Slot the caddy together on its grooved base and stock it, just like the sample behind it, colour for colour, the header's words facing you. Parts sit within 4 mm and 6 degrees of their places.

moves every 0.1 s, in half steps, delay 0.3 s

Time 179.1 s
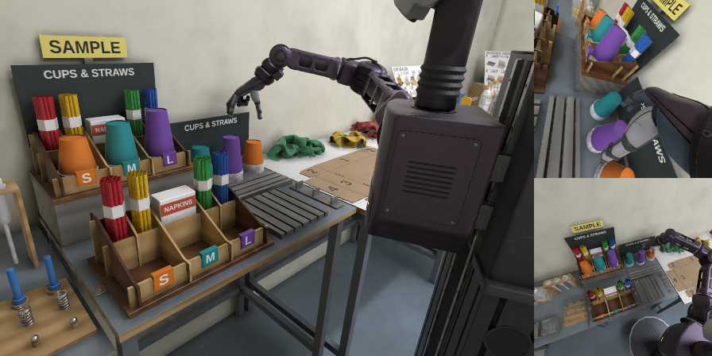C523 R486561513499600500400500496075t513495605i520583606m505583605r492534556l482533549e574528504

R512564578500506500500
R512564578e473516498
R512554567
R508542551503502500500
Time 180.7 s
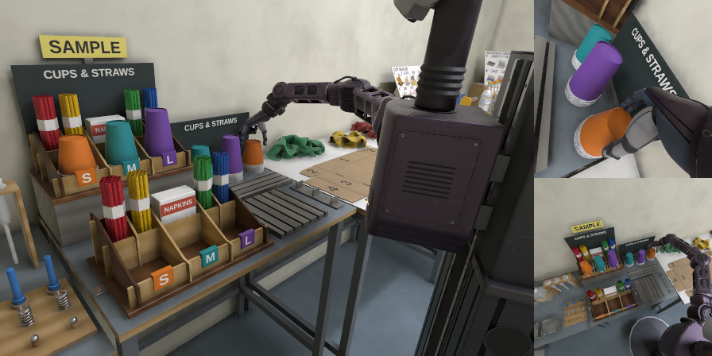C523 R491593544500600500400500502063t513501605i520577606m505576605r492534556l482533549e566540504

Rt500503500i500496500m500495500
Rt500499500m500501500
Ri500496500m500501500
hold
Rt500501500i500501500m500499500
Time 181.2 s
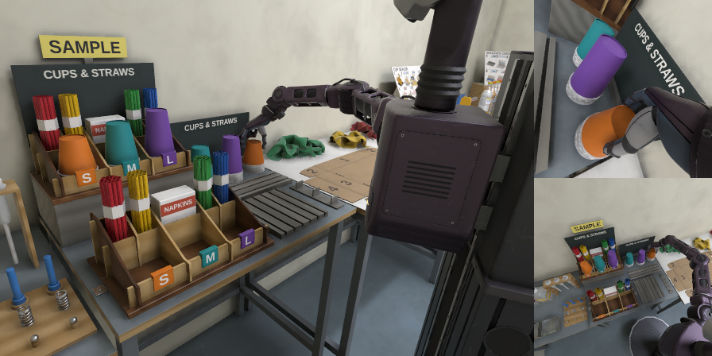C523 R491594544500600500400500502058t513502605i520573606m505572606r492534556l482533549e566540504

Rt500507500i500499500m500496499r500500499
Rt500508500i500498500r500500497l501500498
Ri500497499m500496499
Rt500507500i500496500m500495500r500500497
Ri499495500l500500498
Rt500508500r500500498
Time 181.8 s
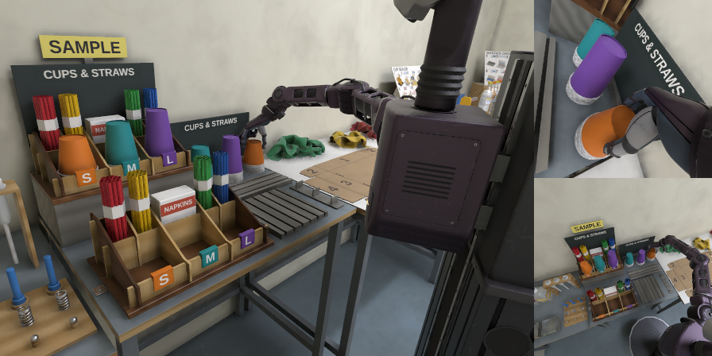C523 R491594544500600500400500502056t513503605i520572606m505572605r492534554l482533548e566540504

Rr500500498l500500498
R501492496
R501484493
R509466475r499501499l500501499
R516450451
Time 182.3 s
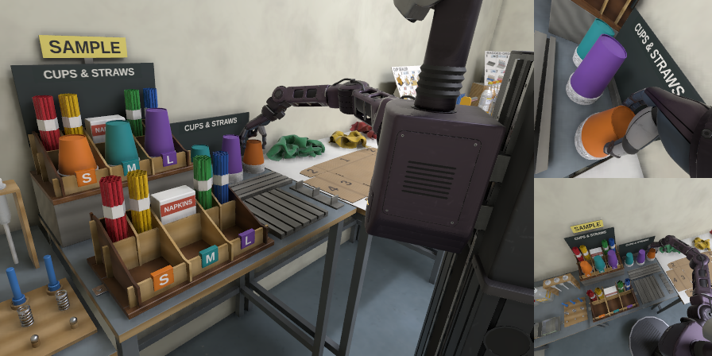C523 R491593544500600500400500502055t513503605i520571605m505571605r492534550l482533545e566540504

R522440422
R525442403r500501499l500501499
R524448393499500499500
R521452387
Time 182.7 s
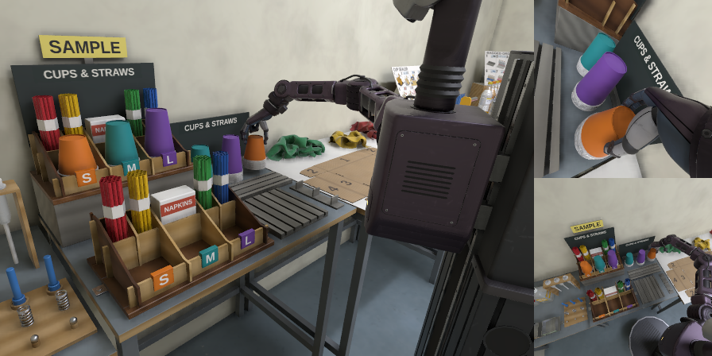C523 R494585535500600500400500502055t513503605i520571605m505571606r491534549l482534544e575537505

R518456387
R514460386
R511464383
R508466383e500484497
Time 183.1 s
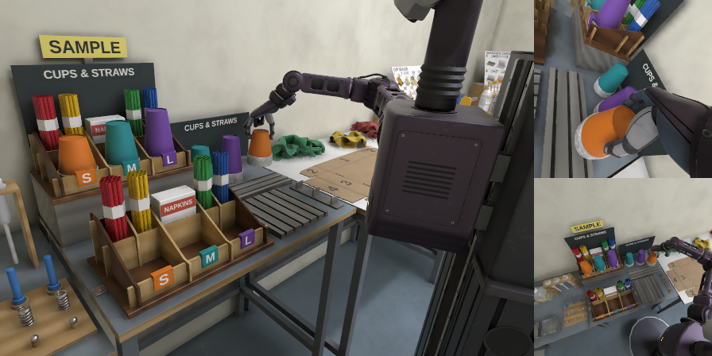C523 R498574510500600500400500502055t513503605i520571605m505571606r492535549l482535544e586537504

R505468383499496499500
R501468381500492500500
R498474381499488499500
R494474380499484499500
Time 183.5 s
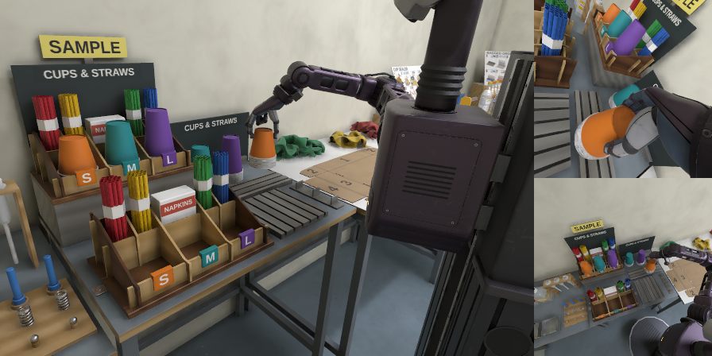C523 R500568489500600501400500501055t513503605i520571605m505571606r492535549l482535544e587535504

R490476378497480500500
R487478381499478501500e438450488
R484480381500478500500e428442481
R479482381499476499500e418442474
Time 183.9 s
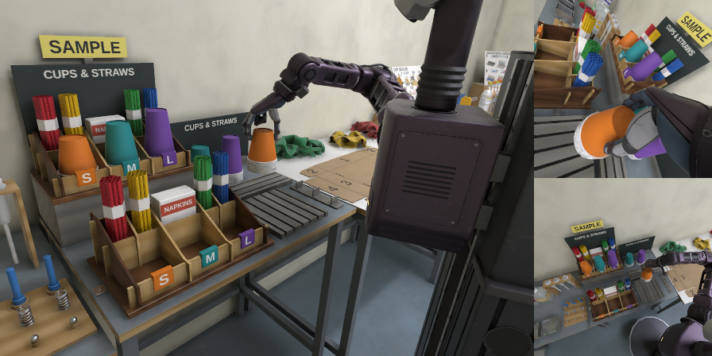C523 R498562462500600500401500489055t513503605i520571605m505571606r492535549l482535544e578528504

R474486382499476499500e411448467
R470490384499474501500e408454458
R463494385499474501500e406458450
R457496388499474501500e404468442
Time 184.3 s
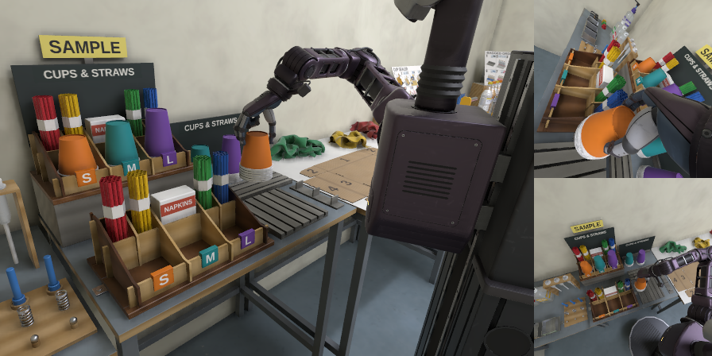C523 R494559439500600501404501473055t513503605i520571605m505571606r492535549l482535544e561516498

R449500391500474500500e404476437
R442506395499474501500e407490434
R432512402499474501500e409502430
R425516409499476501500e413514428
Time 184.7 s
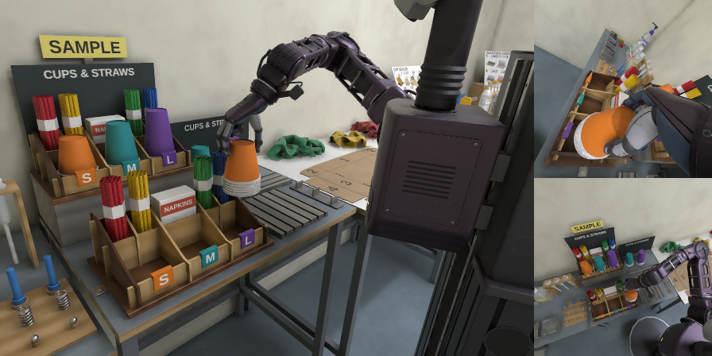C523 R486558419500600501410501457055t513503605i520571605m505571606r492535549l482535544e541508487

R417522416499478501500e417526427
R410528423499478501500e423536427
R406532433499480501500e430544426
R404534440500482503500
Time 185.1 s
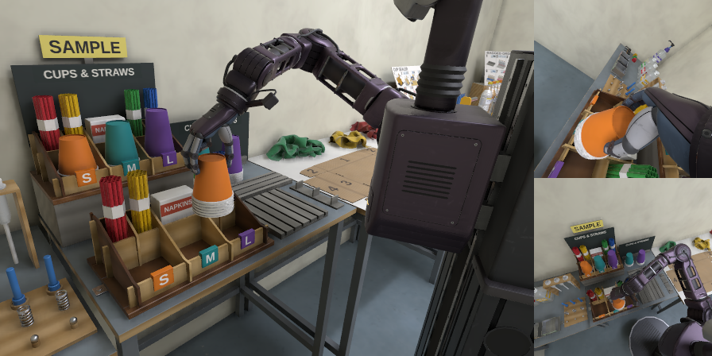C523 R471562400501600500418501442055t513503605i520571605m505571606r492535549l482535544e523510472

R414532452500486503500
R430528465500488503500
R459516484
R484506496
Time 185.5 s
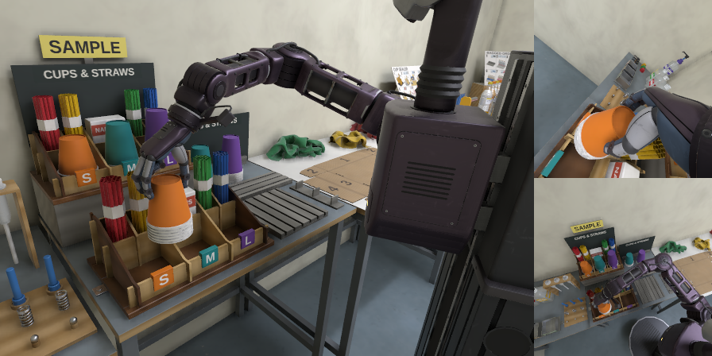C523 R451569386501600500427501432055t513503605i520571605m505571606r492535549l482535544e509520457

hold
hold
hold
hold
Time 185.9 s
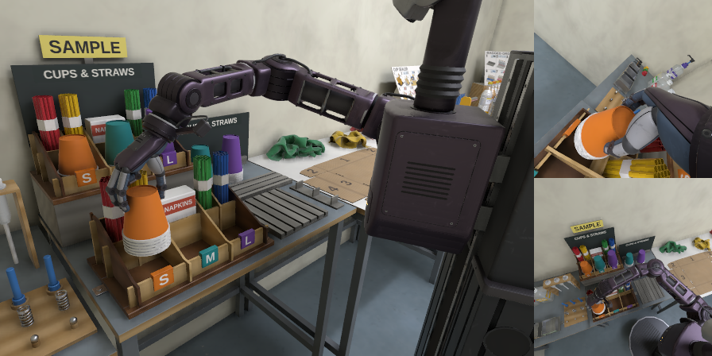C523 R447571385500600500428500430055t513503605i520571605m505571606r492535549l482535544e507523453

R499498501
hold
hold
hold
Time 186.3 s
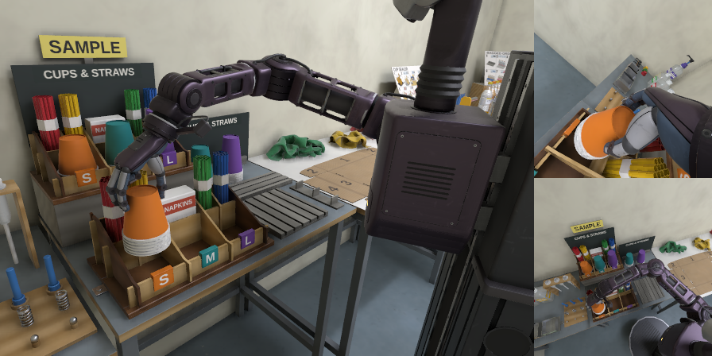C523 R447571385500600500428500430055t513503605i520571605m505571606r492535549l482535544e507523453

R501520499
R500542500501500501500
R500558500
R501560499e494524500
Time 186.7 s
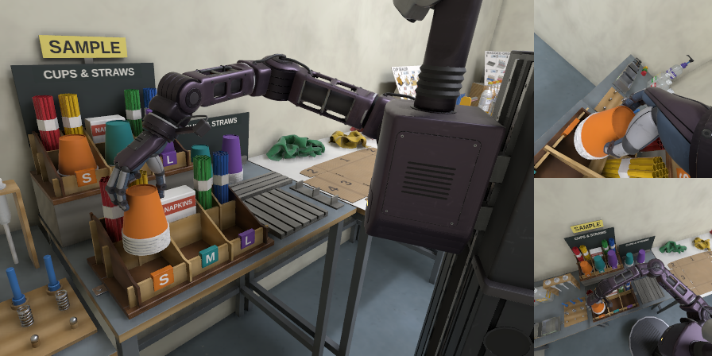C523 R447572386500600500428500430055t513503605i520571605m505571606r492535549l482535544e507524453

R503560497e493522496
R504558496
R504546496
R504530496
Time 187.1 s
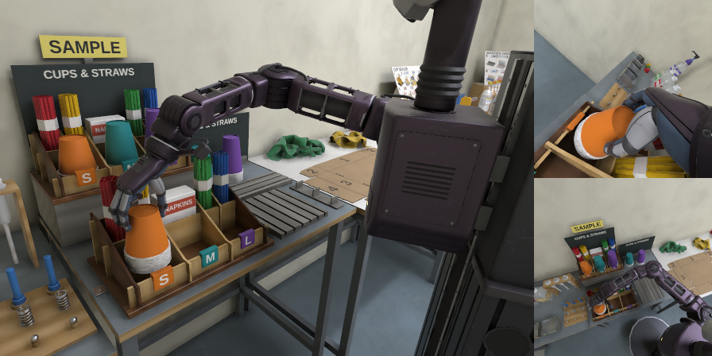C523 R447584386499600500428500430055t513503605i520571605m505571606r492535549l482535544e505529453

hold
R503504497
Ri501497500
hold
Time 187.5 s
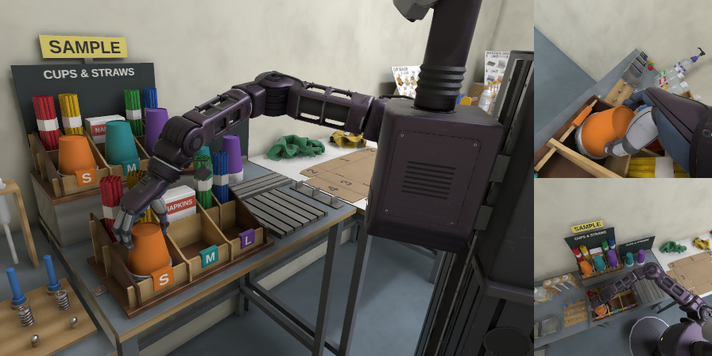C523 R447591385499600500428500430055t512503604i520571605m505571605r492535549l482535544e505533453

hold
Rt500504500i500498500m500498500
Rt500499500i499500500m500499500
R501502499t500498500i499502500m500502500
Rt500496500i500505500m500504500
Rt500491500i500509500m500512500r500500502l500500501
Rt500493500i500510500r500499504l500499503
Rt500498500i500506500r500500503
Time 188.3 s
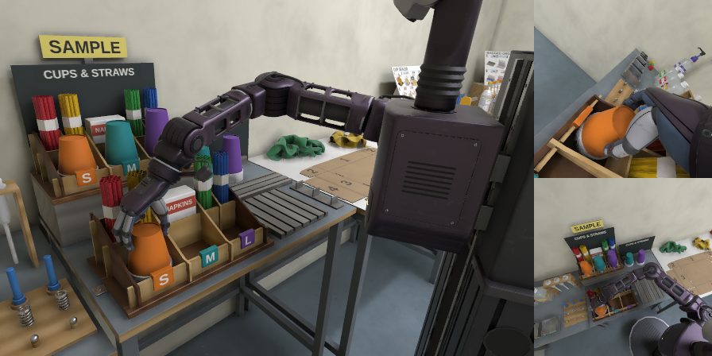C523 R447591385499600500428500430063t512499604i520575606m505574606r492535549l482535544e505533453

Rm500502500r500500503l501499504
hold
Rr500500502l501499502
R501498499m500499500l500500501
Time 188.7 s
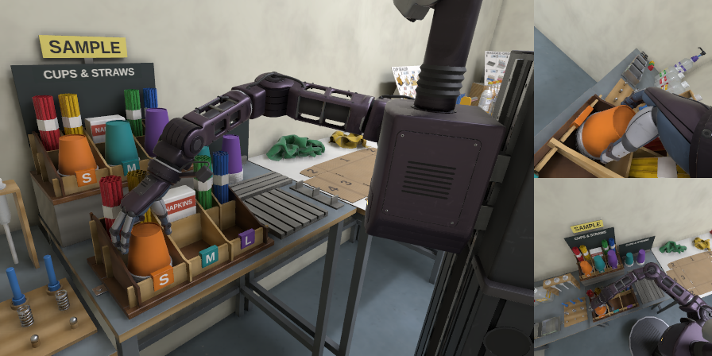C523 R447591385499600500428500430076t512495605i520583606m505584606r492535552l482534547e505533453

R501496499r500500501l500500501
R501484499l500500501
R503462497r500499501
R501434501500504500500
R501408510500508500500
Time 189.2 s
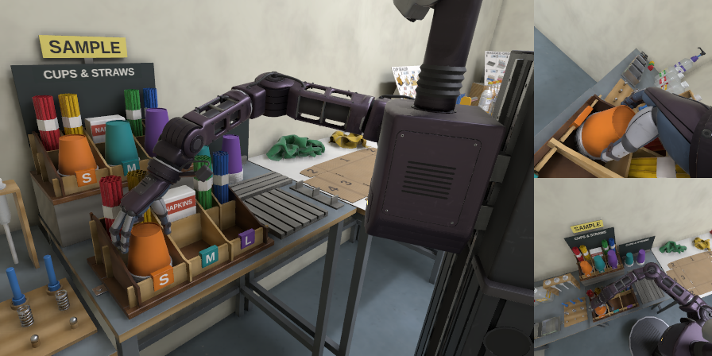C523 R447589385499600500428500430075t512495605i520583606m505583606r492535555l482533550e505532453

R503398528500512500500e521440519
R504402552500514500500e529442533
R503418575500516500500e535456547
R505438593500518500500e540470558
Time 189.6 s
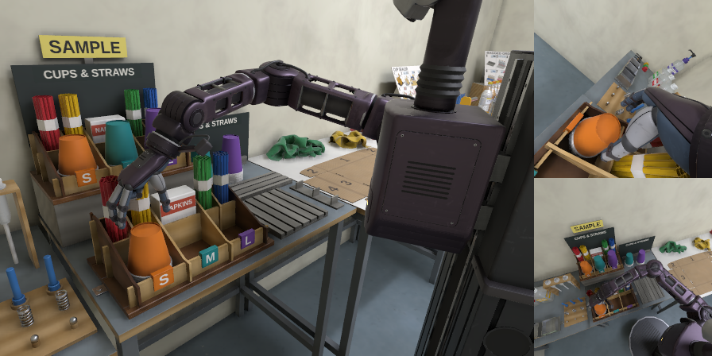C523 R447573388499600500425499434075t512495605i520583606m505583606r492534555l482533550e507523455

R507456605501520499500e545480566
R510470613501522499500e547490568
R512482615500522500500e552494567
R513492616500522500500e553502566
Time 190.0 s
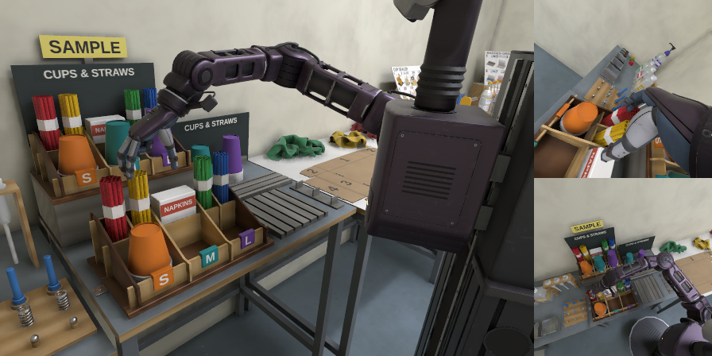C523 R448559409499600500416500446075t512495605i520583606m505583606r492534555l482533550e516516466

R517498615501522499500e553504560
R517504615501522499500e552508556
R516506613500522500500e553512551
R514510612500522500500e550514546
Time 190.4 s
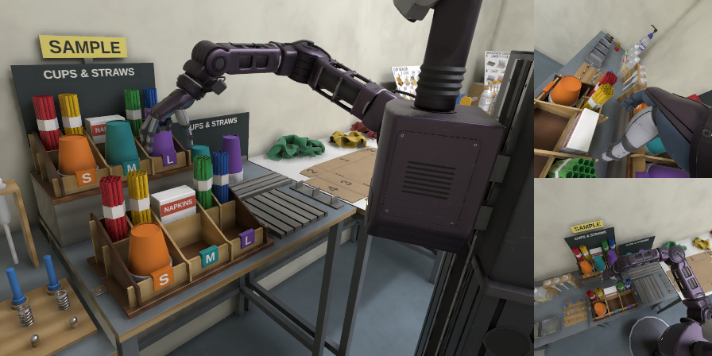C523 R451558431499600500409500458075t512495605i520583606m505583606r492534555l482533550e526516480

R516514613501522499500
R514518612501522499500
R512524612501522499500
R509528612500522500500
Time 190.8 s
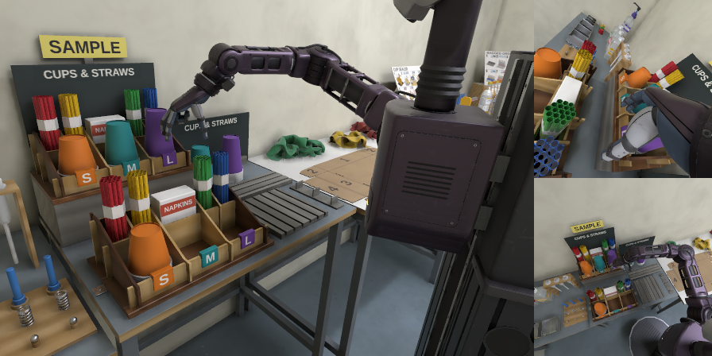C523 R454560454500600500404500472075t512495605i520583606m505583606r492534555l482533550e537519489

R505530610500520500500e527522521
R497536609501520501500e517520514
R489542606503518500500
R482550602501516499500
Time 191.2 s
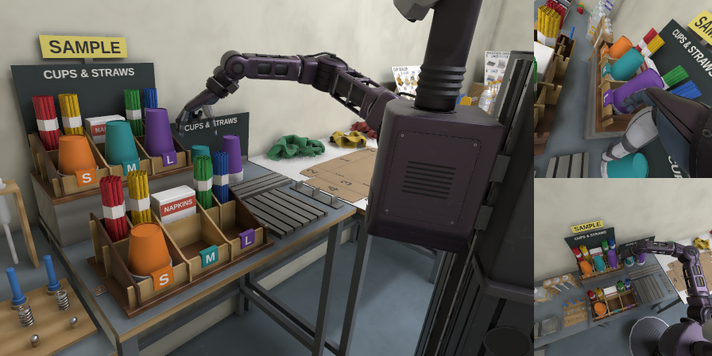C523 R456565478500600499401500487075t512495605i520583606m505583606r492534555l482533550e544525495

R478548589500514500500
R477544570501510501500
R483532545501506501500
R491516520
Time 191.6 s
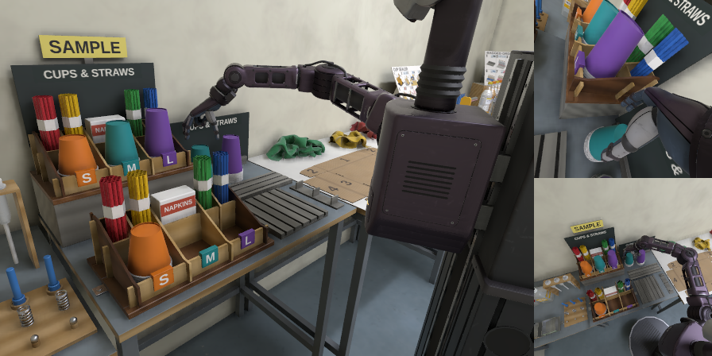C523 R453575499501600499400501499075t512495605i520583606m505583606r492534555l482533550e542531496

hold
hold
hold
hold
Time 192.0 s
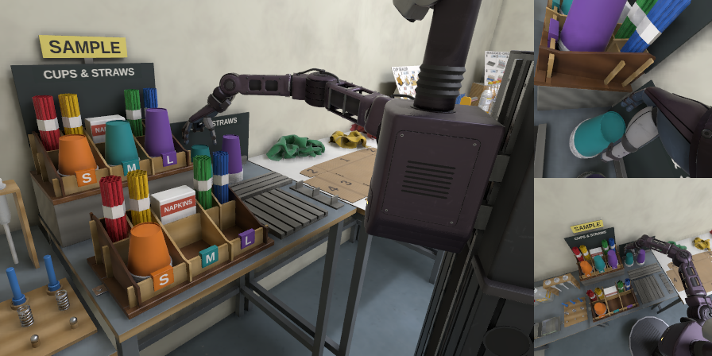C523 R451580506500600500400500502075t512495605i520583606m505583606r492534555l482533550e539534495

hold
R501496496
hold
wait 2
R501516496t500504500i500496500m500496500
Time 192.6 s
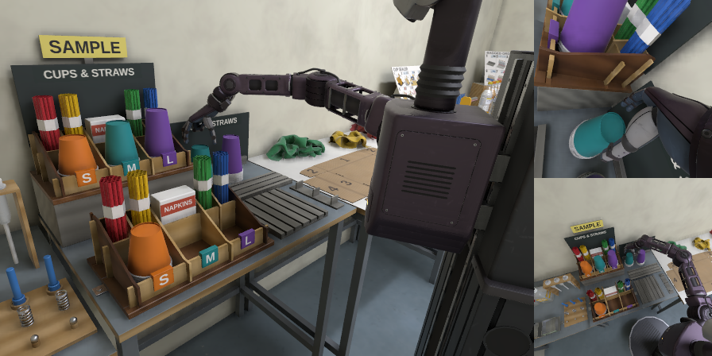C523 R451579505500600500400500502075t512495605i520583606m505583606r492534555l482533550e539534495

R501534496
R500544497t500504500i500496500m500496500
R501540499t500504500i500496500m500496500
R500524497t500504500i500496500m500495500
R503510497t500504500i500496500m500495500
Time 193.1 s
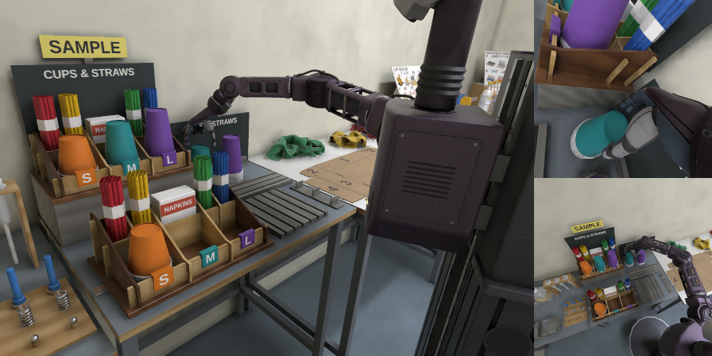C523 R451584505500600500400500502068t513499605i520579606m505579606r492534555l482533550e539537495

Rt500504500i500496500m501495500
Rt500504500i500496500m501495500
Rt500501500i500496500m500500499
Ri500501500m500499500
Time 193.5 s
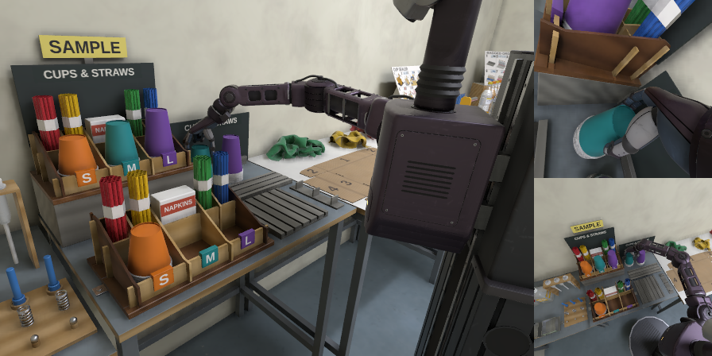C523 R451589505500600500400500502057t513504605i520574606m505573606r492534555l482533550e539538495

Rt500505500i500499500m500497500r500500499l500500499
R500494497t500508500i500498500m500496500r500500497l500500498
R500488497m500496499l501500498
R503470494501498501500t500508500i499496500m500495499r500500498l501500498e504482501
R510444490501494501500r500500498l501500498e513470504
